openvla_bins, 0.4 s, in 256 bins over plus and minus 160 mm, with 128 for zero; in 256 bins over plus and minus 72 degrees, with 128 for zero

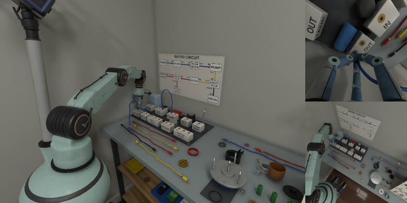R -119 35 1288, -9 97 24, -67 12 -73, 1, tips 0 -6 144, 7 4 145, -9 8 146. Base. Camera 590, -5 -93 -38

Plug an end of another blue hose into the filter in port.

127 113 121 128 128 128 7 128 124 130 133 130 131 124 131 131 128 128 128
